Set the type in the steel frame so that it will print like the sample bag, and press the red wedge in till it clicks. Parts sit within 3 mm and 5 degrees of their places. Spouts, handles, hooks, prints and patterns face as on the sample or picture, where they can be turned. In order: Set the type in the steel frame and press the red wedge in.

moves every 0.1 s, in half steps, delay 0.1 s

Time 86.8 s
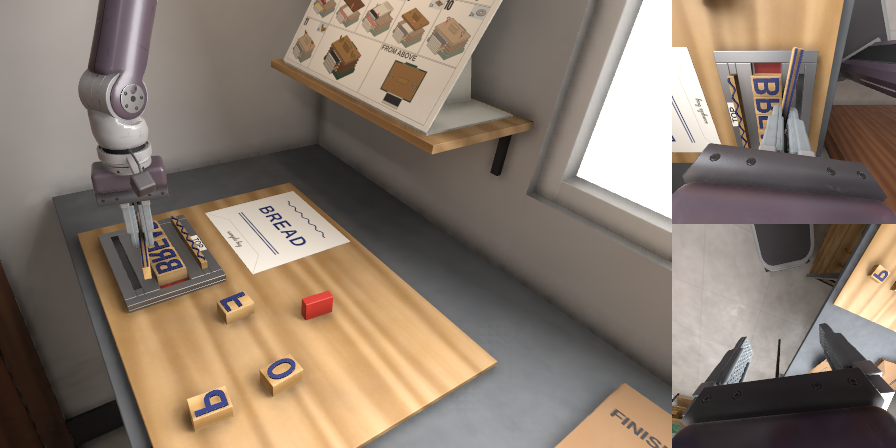C533 R445559267500600500542500591094e414439267 L429609402501600499409501458009e440485419

L462524512500480502500
L484516504500492502500
hold
hold
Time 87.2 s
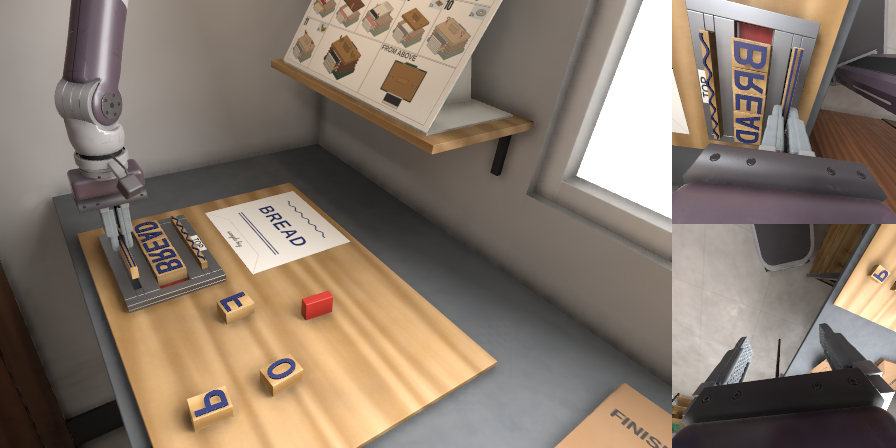C533 R445559267500600500542500591094e414439267 L421613405500600500416500446009e427490424

hold
hold
L500498500
Re500498500 Le497494482
Re502500500 Le493490471
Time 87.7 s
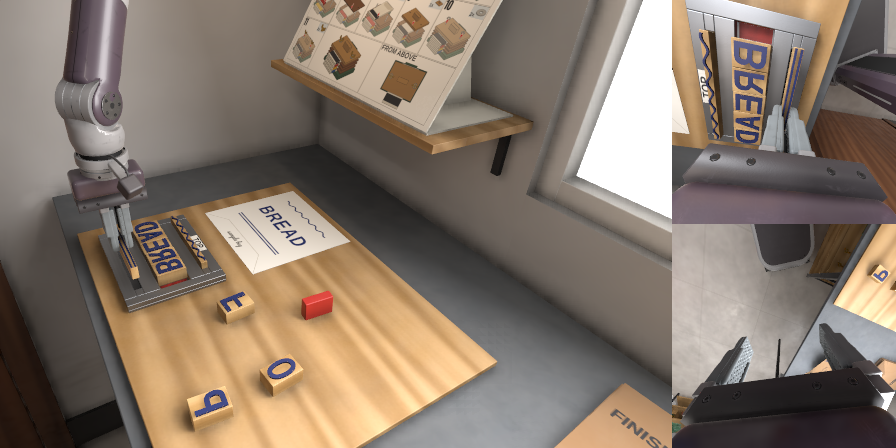C533 R445559267500600500542500591094e414439267 L421613405500600500416500446009e427490424

Re502500501 Le492490467
Re502500501 Le492492467
Re502500501 L498498499e489492466
Le491492463
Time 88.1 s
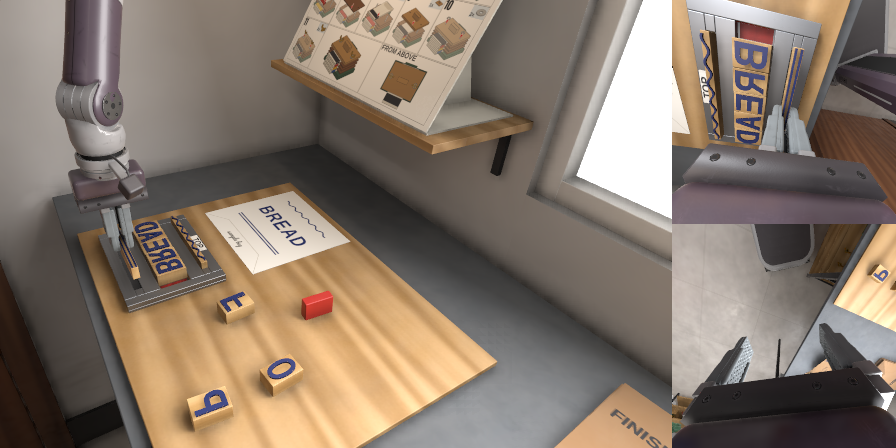C533 R445559267500600500542500591094e415439267 L422613405500600500416500446009e425488418

Re502500500 Le490494459
Re502500500 Le488494453
Re502500500 Le488496453
Re502500500 Le489498457
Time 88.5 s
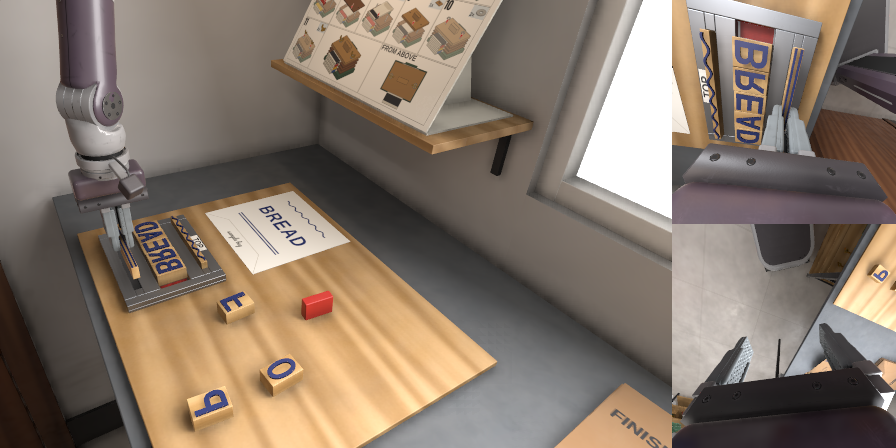C533 R445559267500600500542500591094e415439267 L422613405500600500416500446009e423487409

L500490500
L507482502
L529482515
Re500502500 L552486532e547490515
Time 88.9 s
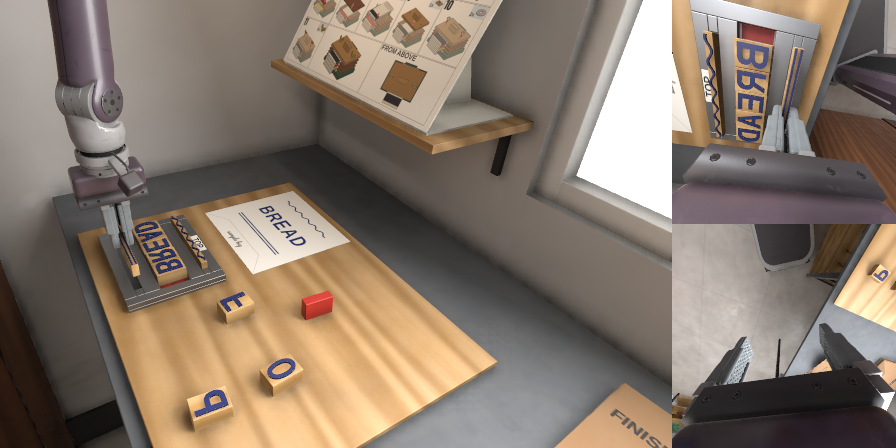C533 R445559267500600500542500591094e415439267 L422612405500600500416500446009e422485404

L573492545498500500500e561496522
Re500500500 L591498555e562506509
Re502500500 L600504559e559516504
L597508556
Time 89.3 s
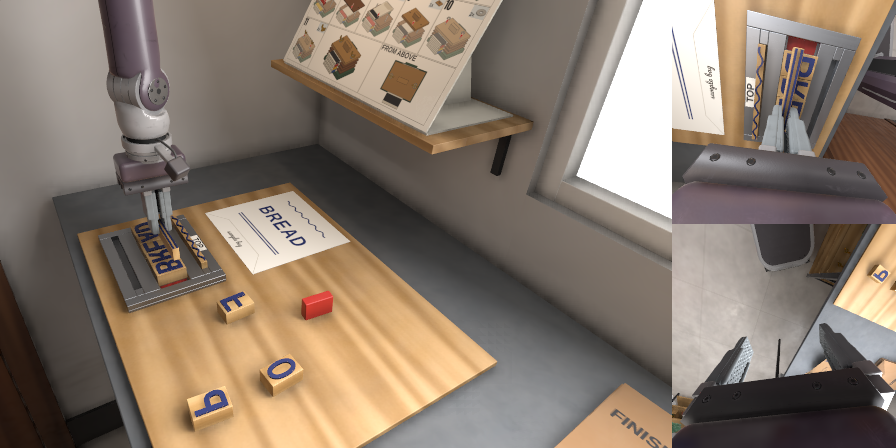C533 R445559267500600500542500591094e415439267 L438610415500600499416499446009e433484406

L580526546500500498500
L555544531
L529546517
L508536506
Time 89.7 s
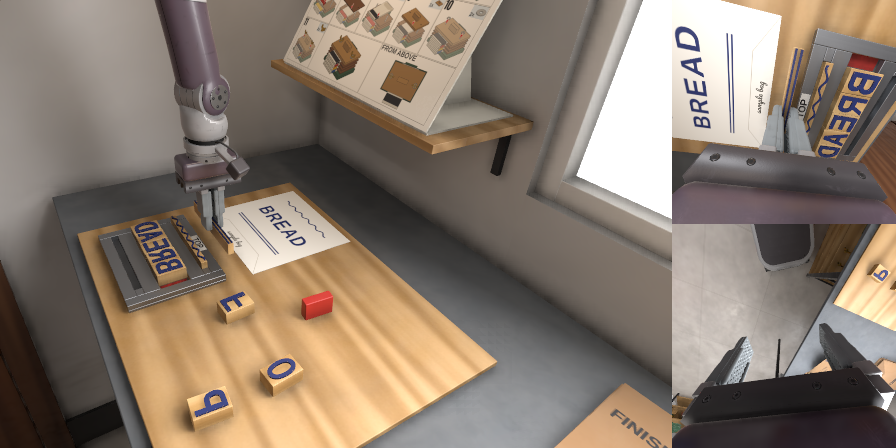C533 R445559267500600500542500591094e415439267 L455616425499600498416499446009e443493407

L498522500
L496514499
L498508499
L498506499500500500517
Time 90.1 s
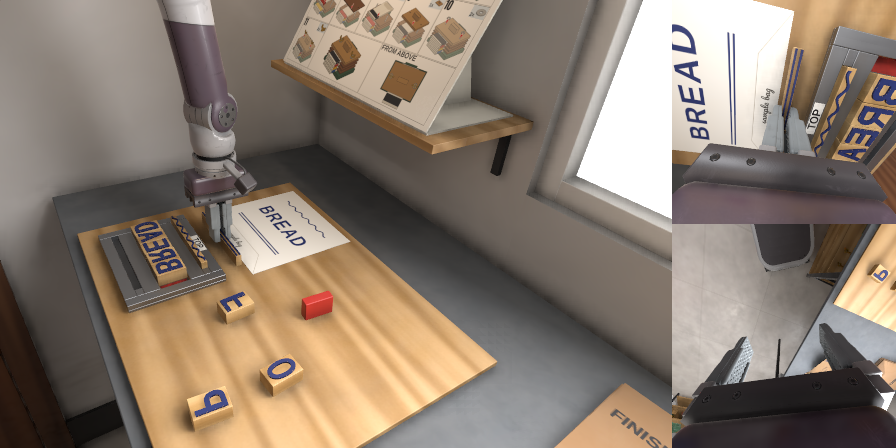C533 R445559267500600500542500591094e415439267 L456622426500600499416500446009e444499408

hold
hold
hold
L498498499
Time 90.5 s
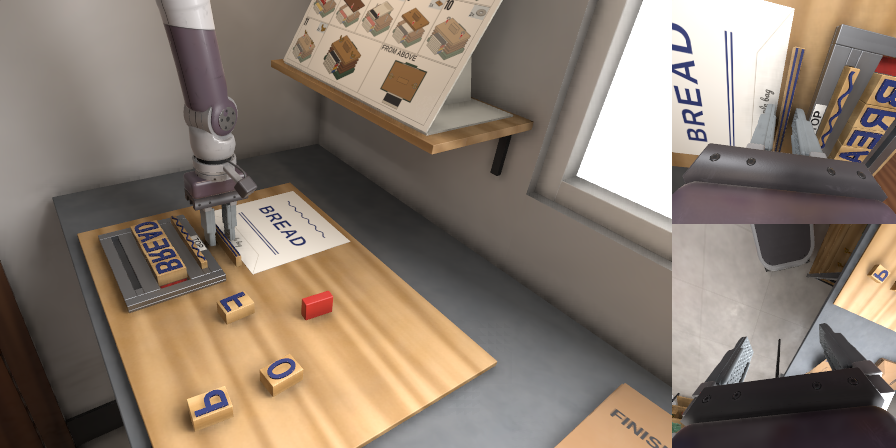C533 R445559267500600500542500591094e415439267 L456623426500600499416499446026e444500408

hold
hold
hold
L500486500
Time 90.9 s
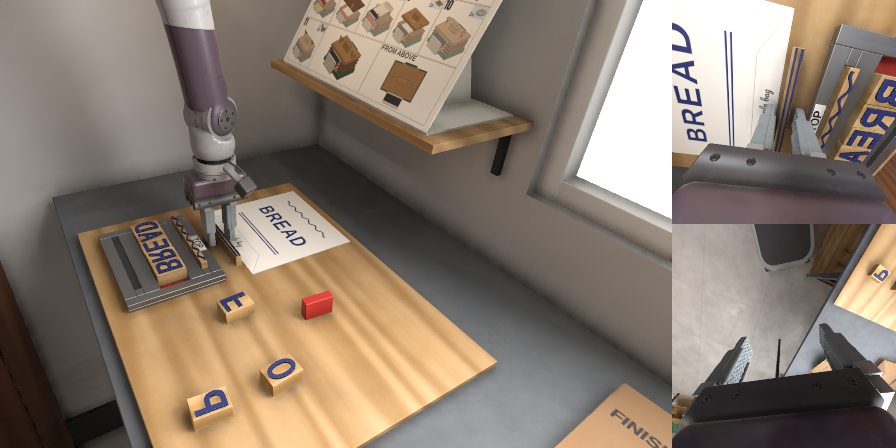C533 R445559267500600500542500591094e415439267 L456623426500600499416499446026e444500408

L500472498
L498456499
L498446499
L498458499
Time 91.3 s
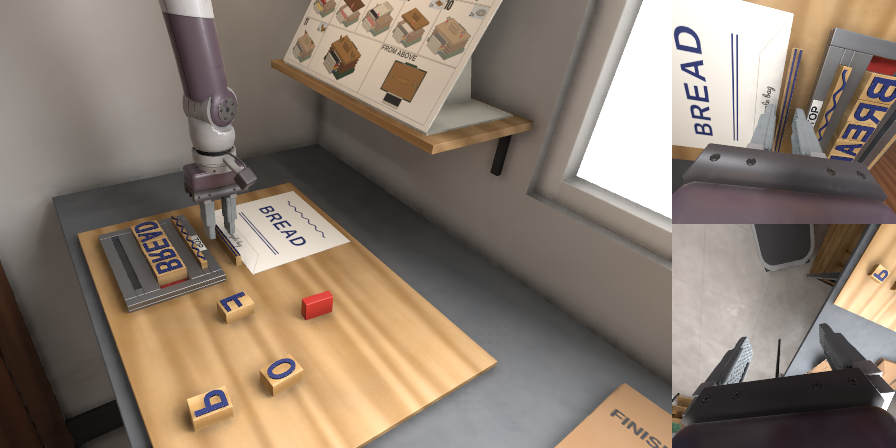C533 R445559267500600500542500591094e415439267 L457618426500600499416500446026e443495407

L500478498502500501500
L500500500
L500512500
L498510499
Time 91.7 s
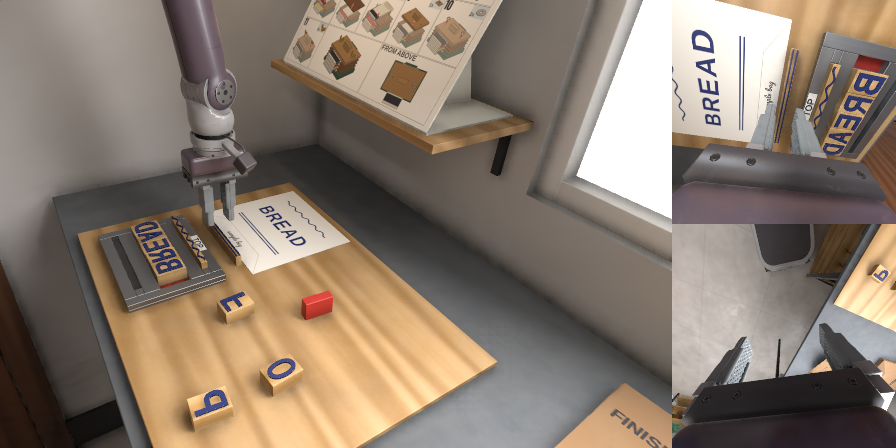C533 R445559267500600500542500591094e415439267 L457612426500600500416500446026e443490406

hold
hold
hold
L498506499
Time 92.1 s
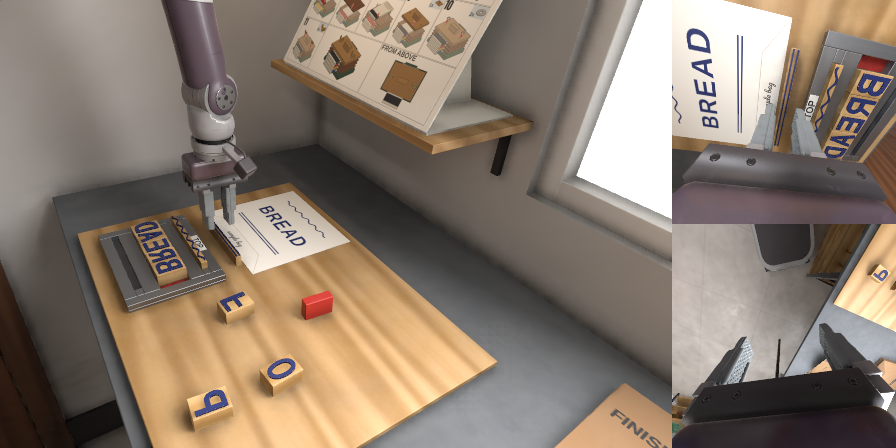C533 R445559267500600500542500591094e415439267 L456614426499600500416500446026e443491406

L500516498
L500524498
L498524499
L498522499
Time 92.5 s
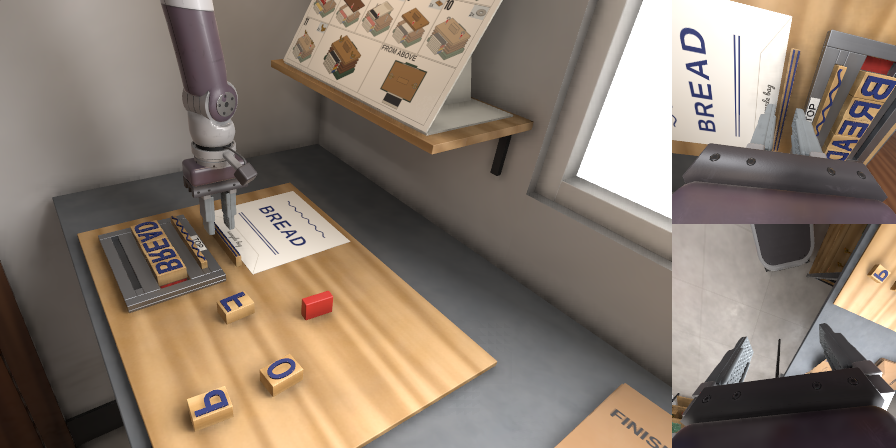C533 R445559267500600500542500591094e415439267 L457617426499600500416500446026e444494407

L498516499
hold
L498500499
hold
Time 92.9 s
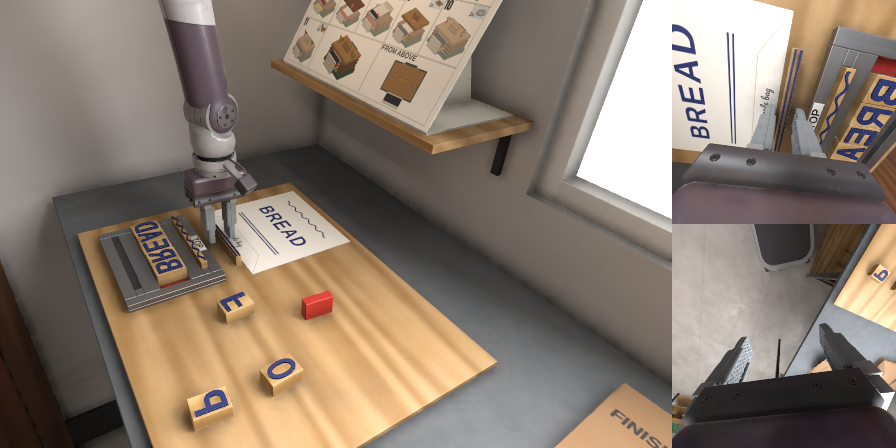C533 R445559267500600500542500591094e415439267 L456621425499600500416500446026e444498407

L498498499500500500474
hold
hold
hold
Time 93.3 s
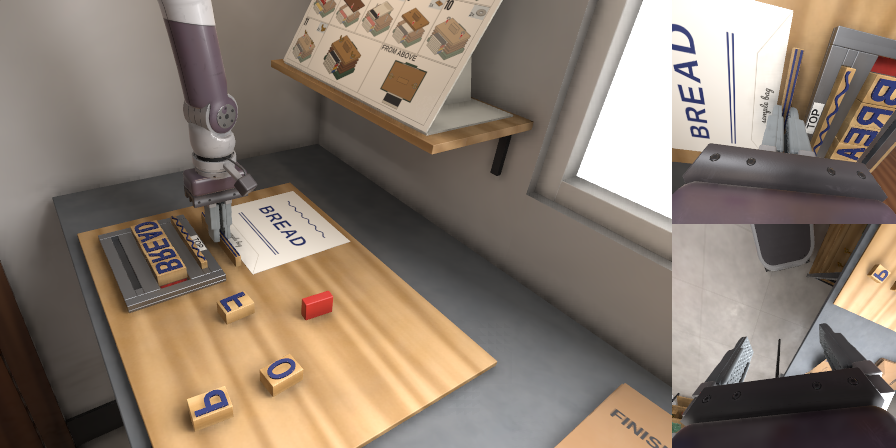C533 R445559267500600500542500591094e415439267 L456621425499600500416500446009e444498407

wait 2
L500484500
L498468499
L487452491
L473442484
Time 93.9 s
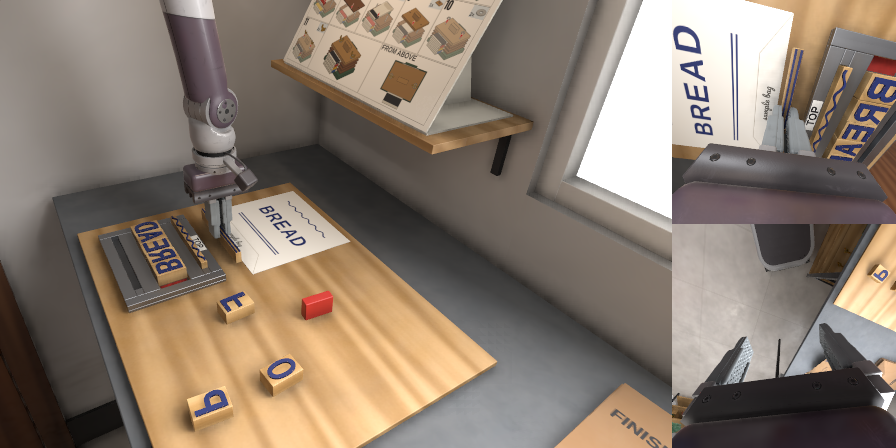C533 R445559267500600500542500591094e415439267 L456618426500600500416500446009e444495407

L445452469
L413470452
L398486441
Re499500502 L396496440e447488518
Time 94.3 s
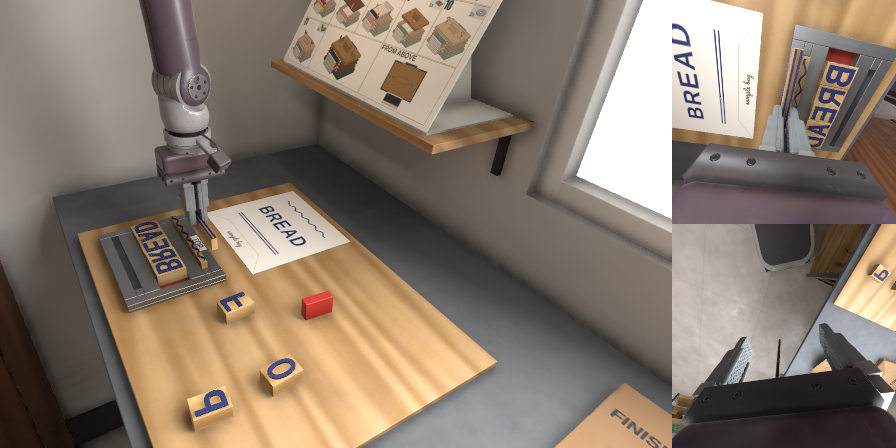C533 R445559267500600500542500591094e415439267 L445609419500600501416500446009e437484406

Re498500500 L403504442e450502529
L415512451500500500500e446514522
L444520465
L470522481
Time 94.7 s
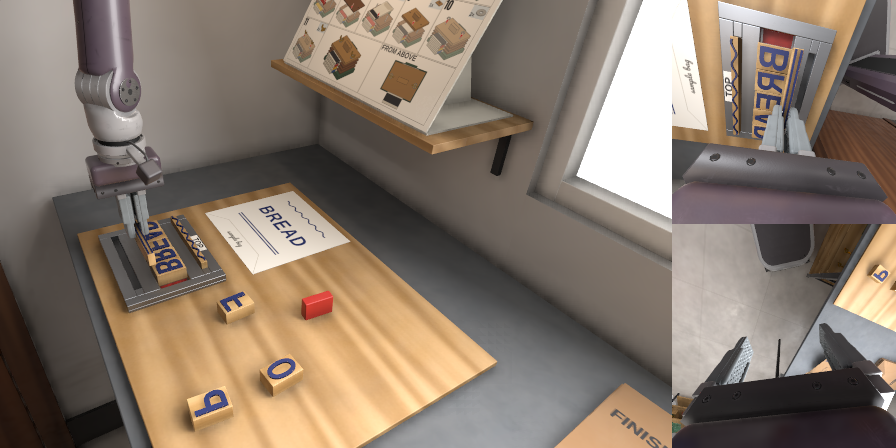C533 R445559267500600500542500591094e415439267 L425610408500600500416500446009e426483410

L487514491
hold
hold
hold
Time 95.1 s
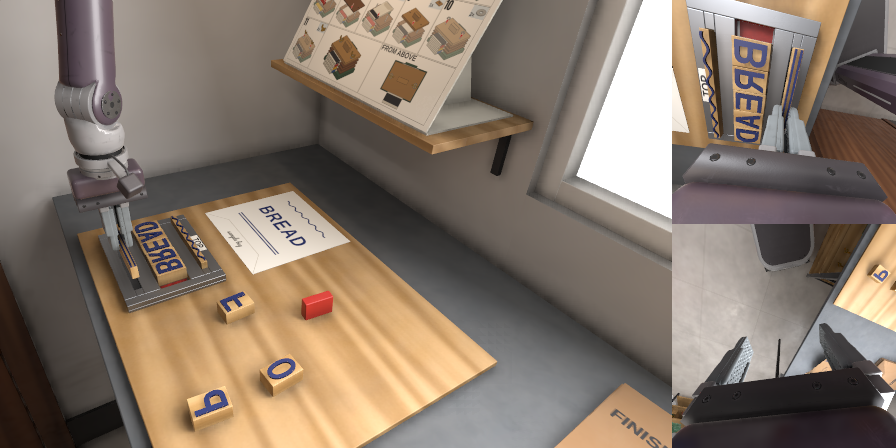C533 R445559267500600500542500591094e415439267 L421613405500600500416500446009e423487411

L498508500
L500518500
L500518498
L500516498
